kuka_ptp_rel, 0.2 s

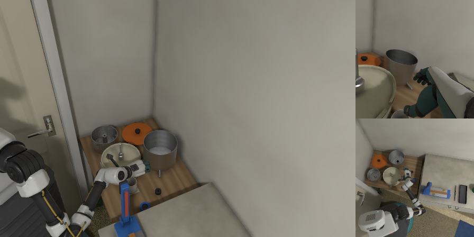R joints -13 31 116 4 -48 54, 455 -355 155, 40 17 -90, 84 -46 29, 70, tips 15 4 124, 21 89 125, 4 89 126, -13 90 121, -27 91 108. Torso joints 397. Base. Camera -327 -922 1390, 67 32 -67, 49 -87 8

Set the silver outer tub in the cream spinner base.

PTP_REL {A1 7.49, A2 -1.30, A3 -3.60, A4 6.83, A5 0.20, A6 -15.73}
GRIP(70.2)
